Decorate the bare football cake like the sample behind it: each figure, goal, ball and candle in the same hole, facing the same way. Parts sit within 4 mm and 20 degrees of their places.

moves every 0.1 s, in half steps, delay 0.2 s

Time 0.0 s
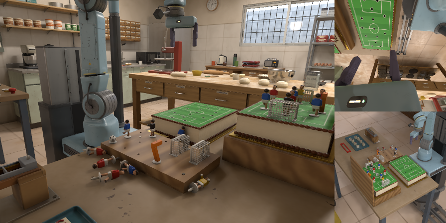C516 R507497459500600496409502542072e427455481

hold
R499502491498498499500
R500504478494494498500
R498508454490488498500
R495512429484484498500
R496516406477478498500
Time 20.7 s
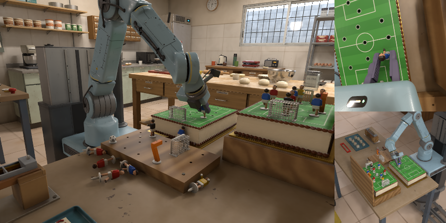C516 R535551430545574550575499433021e459465446

hold
hold
R501504498500500500510
R503504497500500500512
R504502495
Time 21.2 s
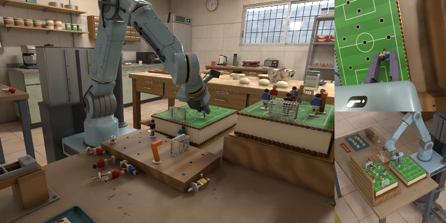C516 R535551430545574550575499433021e459465445

R506498496
R502492494
R498486493
R494476493
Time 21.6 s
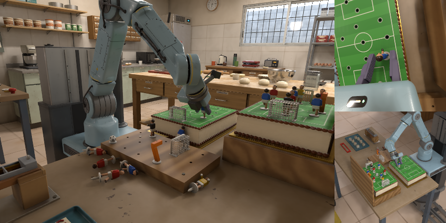C516 R536552430545574550575499433033e460466445

R489468489
R476460484
R464460477
R444466468497500501500
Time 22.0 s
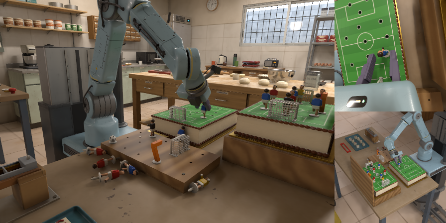C516 R534546427545574550574499433033e457464447

R423476460497500503500
R408484456497500503500
R398492452497500503500
R395496451496500505500
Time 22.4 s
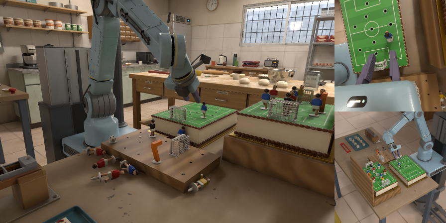C516 R520539420544576548574499433033e449461450

R393498450496500505497
R392502447496498505500
R392508447
R395514449499500504500
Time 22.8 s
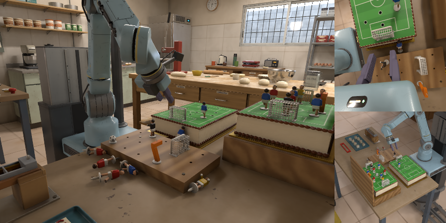C516 R497538409542578546574499433030e442460450

R397522451496500505500e471506474
R404534454496500505500
R413544460497500503500
R434550470499500504500
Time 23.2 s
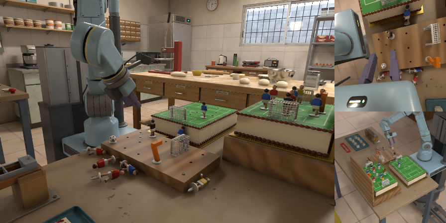C516 R476541400540580544575499433030e437461447

R458546482499500504500
R478536491
R492522499
R497510501
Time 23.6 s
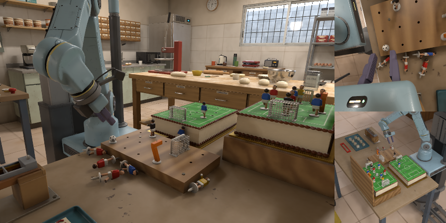C516 R461551393538582543575500433030e434464438

R500504500
hold
hold
hold
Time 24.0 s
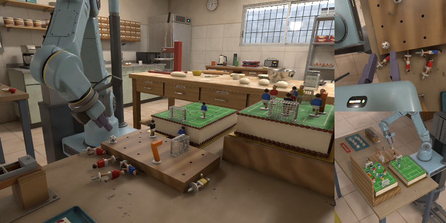C516 R460554393538582543575500433030e434464437

R503508503
R506518507498498499500
R510530513
R511536515
R512534513
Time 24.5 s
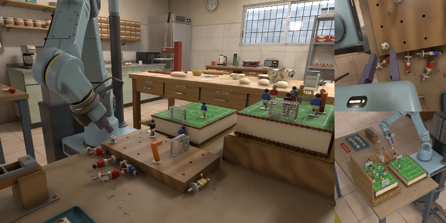C516 R461556394538582543575499434030e435465436

R509528510
R506520507
R502510505500500500495
R498504506
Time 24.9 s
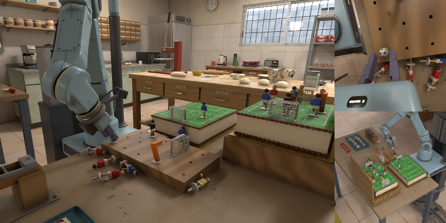C516 R463563397538582543575499434030e436466434

R493502508500500500495
R493500506
R497500503500500500491
hold
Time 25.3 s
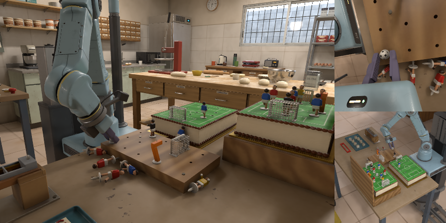C516 R463564398538582543575499434022e436465435

hold
hold
R501500498500500500493
R501496498500500500504
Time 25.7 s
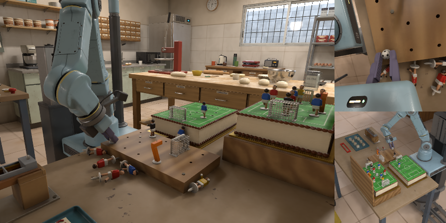C516 R462564398538582543575499434018e436465435

R500490500
R500482500
R500476500
R500470500
